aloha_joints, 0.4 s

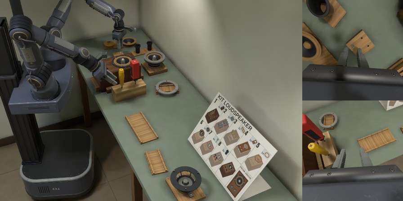R joints 19 1 21 133 96 -15 70, 442 -229 1020, 68 2 -73, 3 -100 0, 36. L joints 49 43 46 94 123 -63 -12, 476 361 875, 0 0 -100, -50 -86 0, 23. Torso joints 514. Base. Camera 502 -1731 2109, 7 77 -63, 100 -9 0
[0.856, 0.746, 0.798, 1.633, 2.148, -1.105, -0.203, 0.21, 0.331, 0.009, 0.375, 2.330, 1.677, -0.267, 1.230, 0.33, 0.514, 0.000, 0.000, 0.000]

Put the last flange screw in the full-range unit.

[0.851, 0.779, 0.772, 1.640, 2.117, -1.070, -0.184, 0.21, 0.331, 0.009, 0.375, 2.329, 1.677, -0.267, 1.230, 0.33, 0.514, 0.000, 0.000, 0.000]
